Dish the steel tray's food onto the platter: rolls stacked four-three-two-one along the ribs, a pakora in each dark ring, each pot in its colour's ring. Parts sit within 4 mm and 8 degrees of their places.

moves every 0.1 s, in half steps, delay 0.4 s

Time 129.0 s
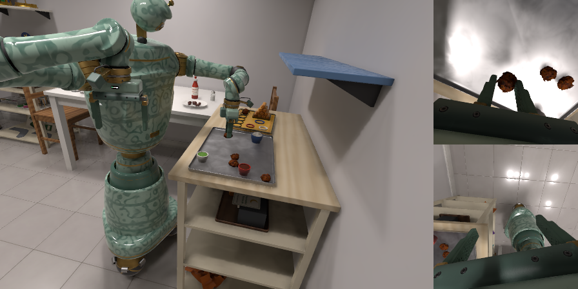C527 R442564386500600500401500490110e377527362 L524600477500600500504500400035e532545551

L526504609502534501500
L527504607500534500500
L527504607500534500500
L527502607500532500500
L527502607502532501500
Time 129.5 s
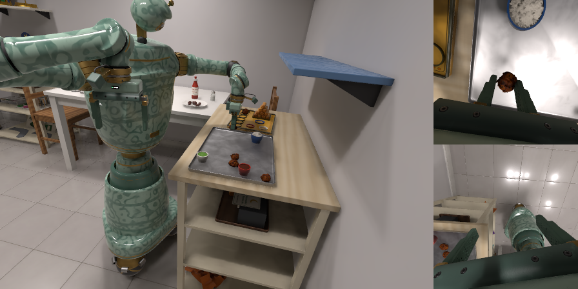C527 R442564386500600500401500490110e377527362 L532602505500600500474500403035e523542579

L527504607503534500500
L527504607501534498500
L527504607500534500500
L527502607500534500500
L527502607500534500500
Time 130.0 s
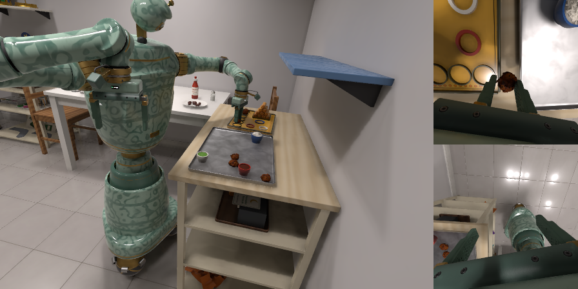C527 R442564386500600500401500490110e377527362 L539603533500600500447499415035e508540599

L527504607500534500500
L527506604500534500500
L526506599503532500500
L519510577503524500500
L514512554501516498500
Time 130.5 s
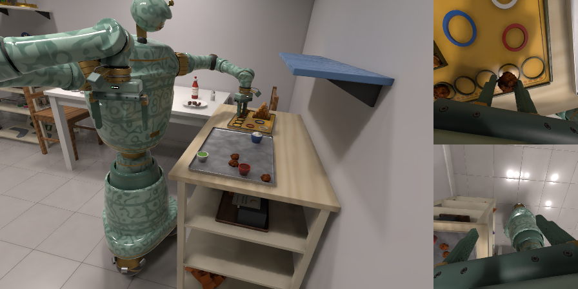C527 R442564386500600500401500490110e377527362 L546604561500600499424499435035e493539610

L506508526500508500500
hold
hold
hold
hold
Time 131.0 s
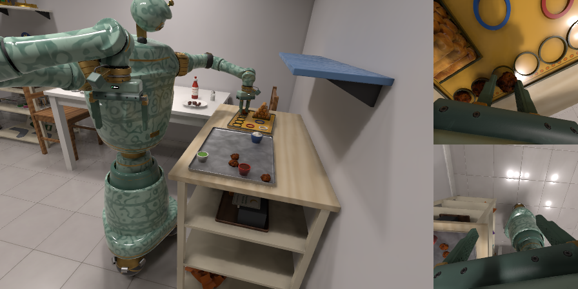C527 R442564386500600500401500490110e377527362 L552606581500600500412500453035e488538613

hold
L501500498
hold
hold
hold
L497506500
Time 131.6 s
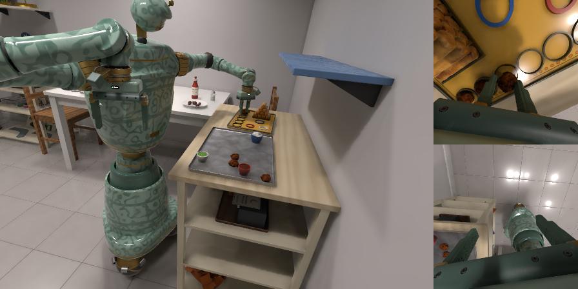C527 R442564386500600499401500490110e377527362 L552606581500600500412500453035e489538613

L497514500
L500518500
L502516501
L500512500
L498510499500500500510
hold
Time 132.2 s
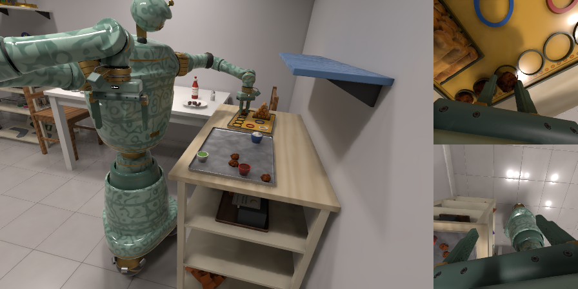C527 R442564386500600499401500490110e377527362 L552608581500600500412500453035e489538612

hold
hold
hold
hold
L500478500
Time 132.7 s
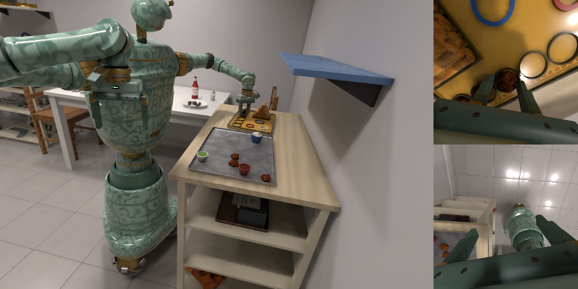C527 R442564386500600499401500490110e377527362 L552611581500600500412500453045e490538612

L497458493500498500500e491502506
L495444462500488500500e504502501
L493446427501478498506e521502491
L490458400501472498500
L488474389500468500500
L487482386499466502500
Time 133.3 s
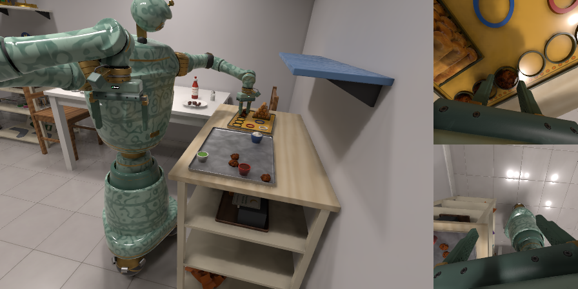C527 R442564386500600499401500490110e377527362 L551604578500600500413500450045e489539612

L487482383499466502500
L486482385500466500500
L487482383500466500500
L486484385500466500500e567494432
L488484384498466499500
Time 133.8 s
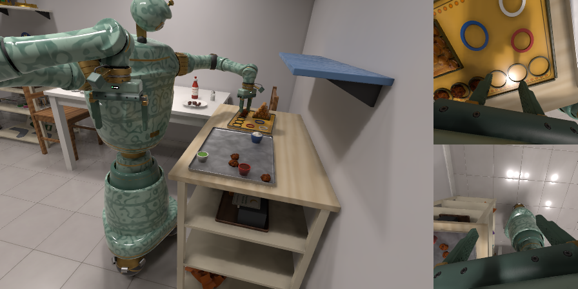C527 R442564386500600499401499490110e377527362 L548597550500600500431500428051e502539604

L487482386498466499500
L486482385500464500500
L488482384500464500500
L488482384498466499500
L486484385498466499500
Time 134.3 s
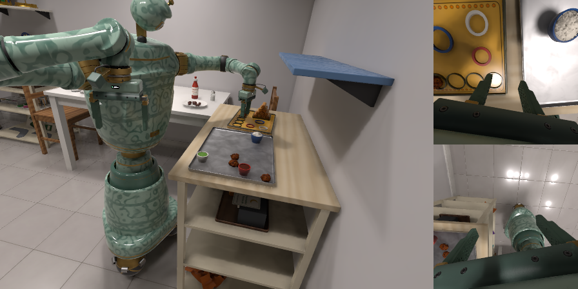C527 R442564386500600499401500490110e377526362 L546593523500600500453500412051e519538586

L486482388498466499500
L487482386498466499500
L488482392498468499500
L489486411498474499500
L492490438500482500500
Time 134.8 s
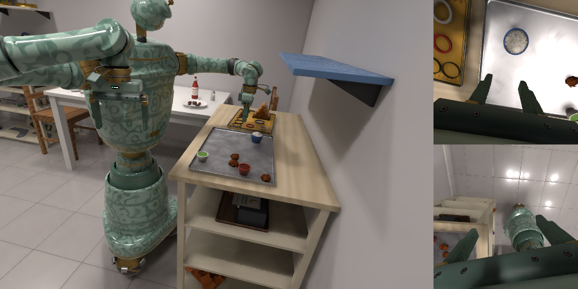C527 R442564386500600499401500490110e377526362 L542588490500600500486500401051e530539560

L496496470
L499498492498498499500
hold
hold
hold
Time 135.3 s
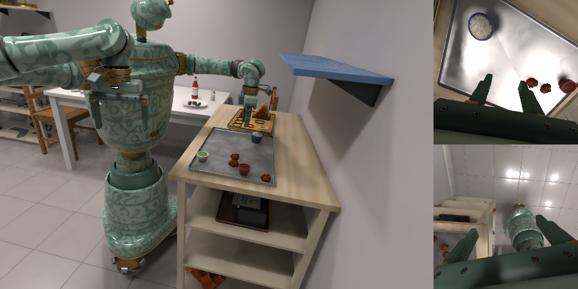C527 R442564386500600499401500490110e377526362 L540585470500600501505501400051e532538540

hold
L500500503
hold
hold
hold
B500499495
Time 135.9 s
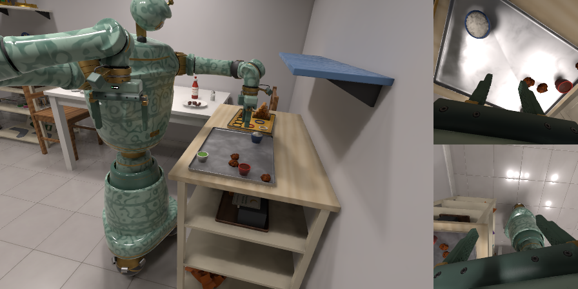C527 R442564386500600500401500490110e376526362 L540585470500600500506500400051e532538541

B501496482
B502492464
B503489448
B503487439
B502487438
B502488446
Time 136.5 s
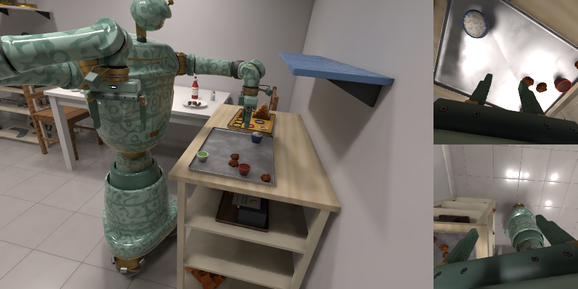C527 R438564385499600499400499493110e369526362 L539585465500600500502500400051e534538533

B502491460
B501495478
hold
hold
L500498503
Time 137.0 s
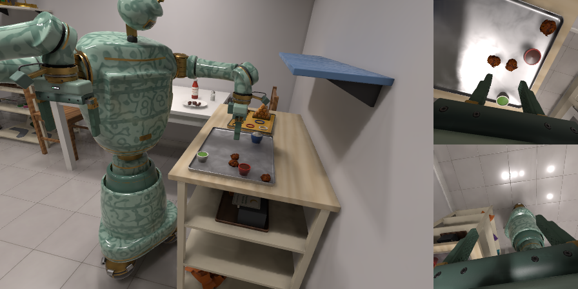C527 R410564373500600500401500514110e340527365 L525585430500600500481500402051e535538501

hold
hold
hold
L513506495
L532516483
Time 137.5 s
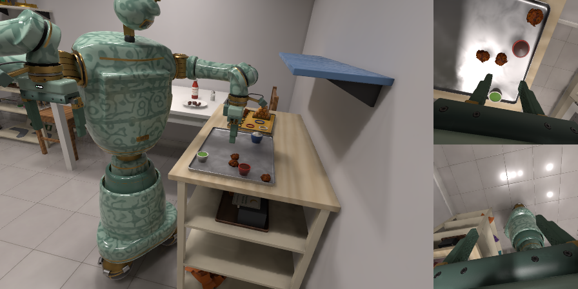C527 R408564373500600500401500515110e338527366 L524585428500600500480500402051e535538499

L552528471
L569538461
L580542456
L584544454
L581544454
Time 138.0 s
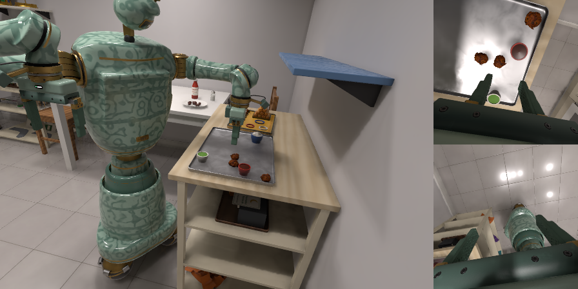C527 R408564373500600500401500515110e338526366 L528587426500600500480500402051e534539497

L577544456
L559538468
L537530479
L520516489
hold
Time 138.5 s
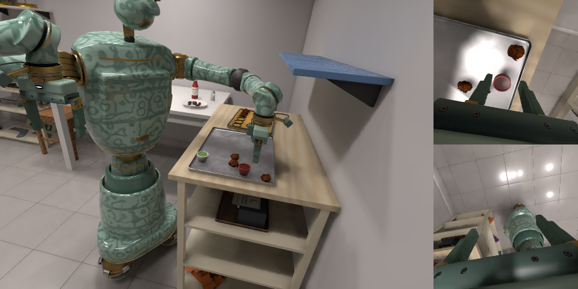C527 R408564373499600500401500515110e338526366 L551600414499600500480500402051e528543482

hold
hold
L500506503
L501514506500502500500
L501530506
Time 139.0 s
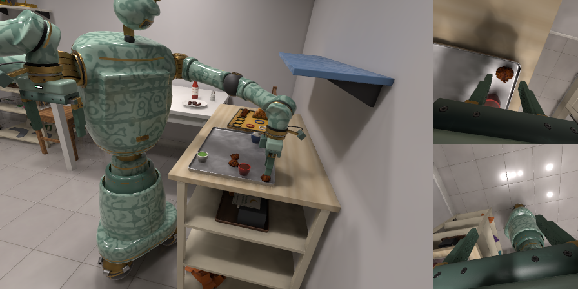C527 R408564373500600500401500515110e338526366 L556604411500600500480500402051e523545475

L499538502
L497532500
L500514500
L499504502
L499500502
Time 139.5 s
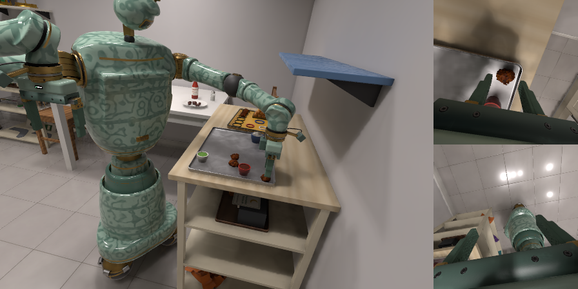C527 R408564373500600500401500515110e338527366 L556609411500600500479500402051e523548475

L501498508
L502498514
L503498517
L501500516
L502500511
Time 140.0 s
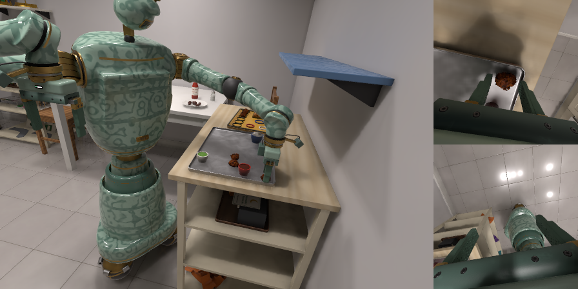C527 R408564373500600500401500515110e338526366 L556612412500600500479500402051e523549476

hold
hold
hold
L500500497
L498502496
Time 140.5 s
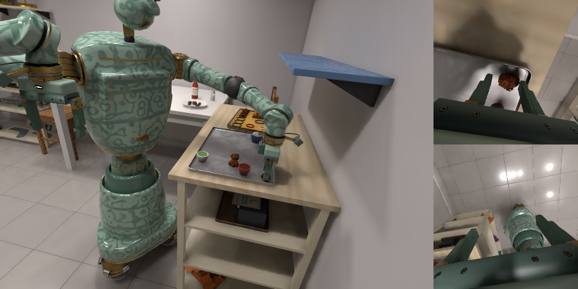C527 R408564373500600500401500515110e338526366 L557612415500600500479500402051e526549479

L498502496
L498502499500500500497
L500502500500500500496
hold
L500500500500500500497
L499500502
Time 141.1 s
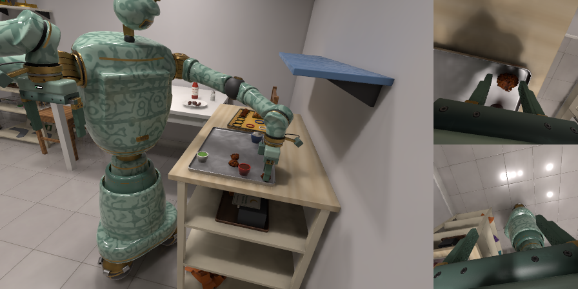C527 R408564373499600500401500515110e338526366 L557613414500600500479500402048e525550478

L499500502500500500497
hold
L500498500498500499497
hold
hold
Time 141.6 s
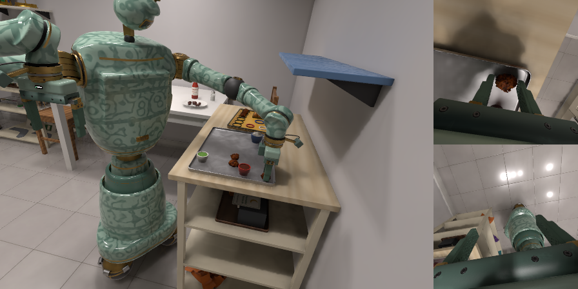C527 R408564373500600500401500515110e338526366 L557613414500600500479500402041e525550478

hold
L498480503500498500497
L499456509500496500496
L499430526500490500508
L497422549502482501500
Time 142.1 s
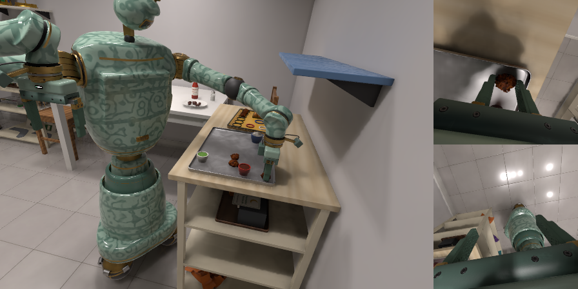C527 R408564373499600500401500515110e338526366 L557613414500600500479500402039e525550479

L495432573500474503500
L494452589500468503500
L494472599502462501500
L494486603502460501500
L494498603500460503500e514516605
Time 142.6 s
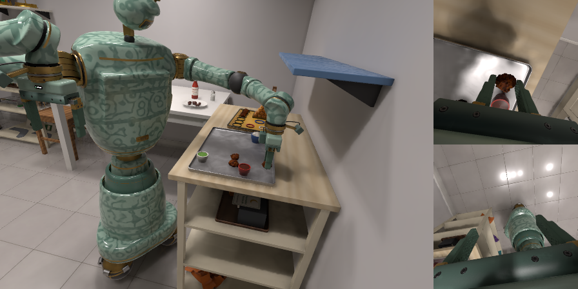C527 R408564373500600500401500515110e338526366 L556599421501600500489500401038e532542491

L492502602500460503500
L492504602502460501500
L494504603502460501500
L494504603502460501500
L494504603502460501500
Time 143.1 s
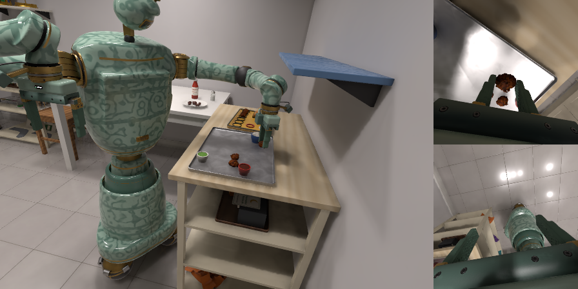C527 R408564373500600500401500515110e338527366 L555594448500600499526499403038e538543519

L494504603500460500500
L492504605502460501500
L494504603502462501500
L494504603500462503500
L493502600500460500500
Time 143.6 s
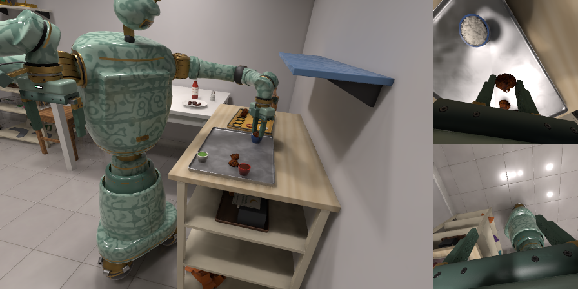C527 R408564373500600500401500515110e338527366 L553595475501600499558499418038e534544544

L493502600500460500500
L495504601500460500500
L495504601502462501500
L495502601502462501500
L493502600500462500500
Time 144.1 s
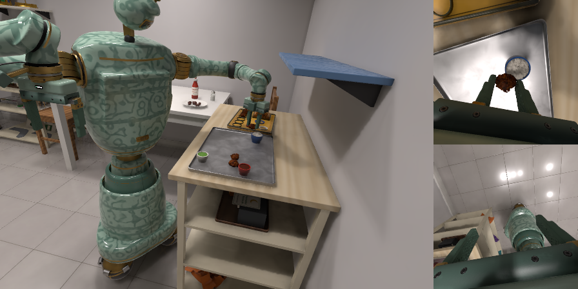C527 R408564373500600500401500515110e338527366 L552596501501600499583499444038e522540567

L493502600500460500500e435480550
L494504603500460500500e433482546
L495504601500462500500e436482538
L493504600502462501500e437480534
L493506600502460501500e440488529
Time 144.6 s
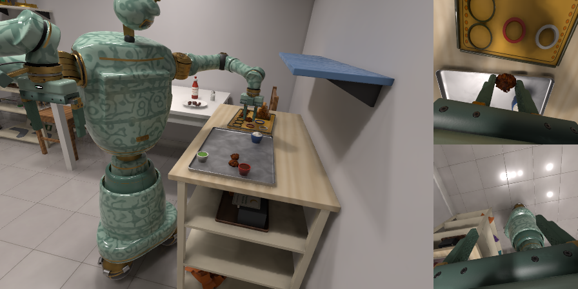C527 R408564373500600500401500515110e338527366 L551597525500600500596499472038e506532583

L493510600502462501500
L494518599500462500500
L496526590500466500500
L497534564501476498500
L498536538503486500500
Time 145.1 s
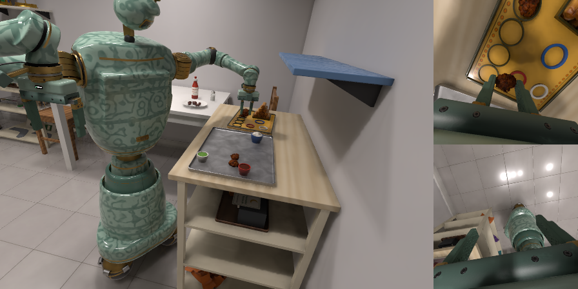C527 R408564373500600500401500515110e338527366 L549599554500600499599500511038e490529592

L498522516
L499508504500498500500
hold
hold
L495504497
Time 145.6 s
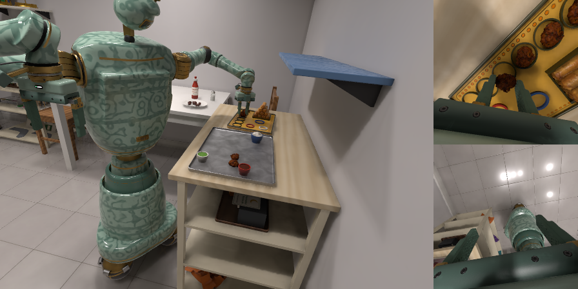C527 R408564373500600500401500515110e338527366 L548607568500600500595500530038e485529594

L492510494
L493514495
L497514498e502512501
L500514500
L500510500500500500510
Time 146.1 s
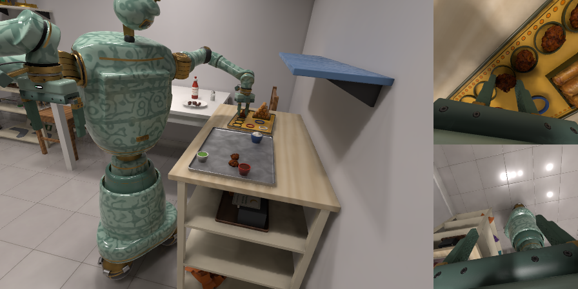C527 R408564373500600500401500515110e338527366 L548608568500600500595500530038e485529594

hold
hold
hold
hold
hold
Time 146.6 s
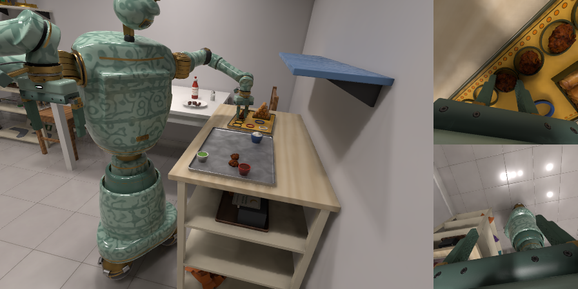C527 R408564373499600500401500515110e338526366 L547611568500600500595500530048e485531594

L501480498
L499462492500502500500
L493458458500512500500
L489470421500524500500
L488484396500530500500
L485496389500532500500e547512482
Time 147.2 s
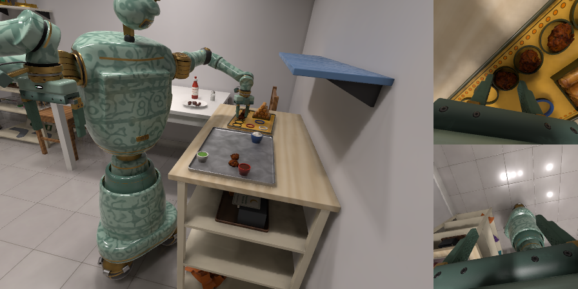C527 R408564373499600500401500515110e338526366 L547606566500600500596500529048e485530594

L483500388500532500500e556518476
L485500386500534500500e562518471
L485500386499534502500
L485500389499532502500
L485500389498532499500
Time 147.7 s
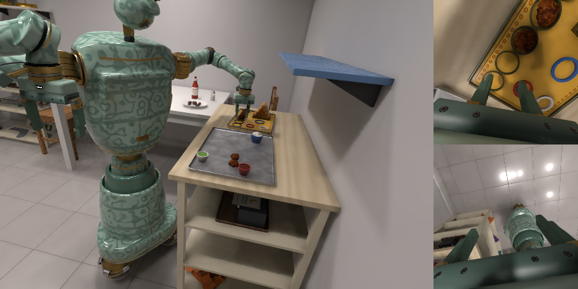C527 R408564373499600500401500515110e338526366 L543603539500600501600500502048e494530590

L483500388498532499500
L483500388499532502500
L485500386499534502500
L485502386498534499500
L485500386498532499500e562526404
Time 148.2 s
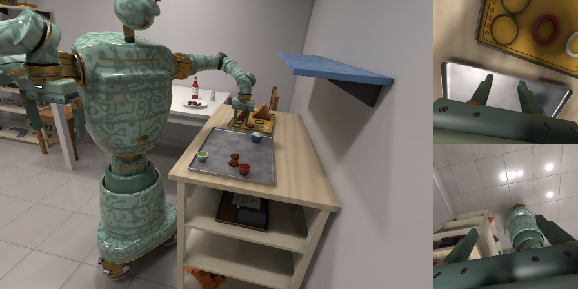C527 R408564373500600499401500515110e339527366 L540604512500600500597500475048e513536578

L485500386500532500500
L486500388500532500500
L483502388498534499500
L483500388498534499500
L483500388497532500500
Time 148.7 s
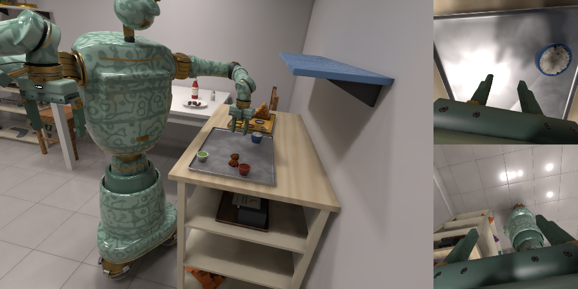C527 R408564373499600499401500515110e338526366 L536604483500600500585500448048e530544554

L486500395499530502500
L489506419498524499500
L492512445498516499500
L497510476
L499504494
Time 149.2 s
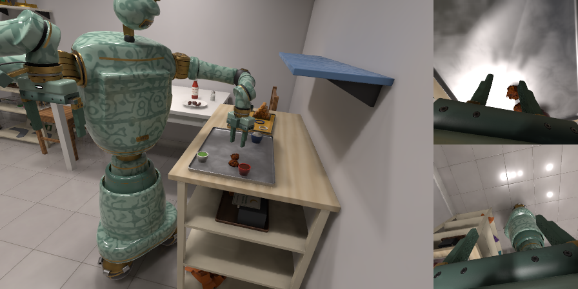C527 R408564373499600500401500515110e338526366 L532604454499600500567501426048e537548525

hold
hold
L497510500
L496522499500502500500
L496530499
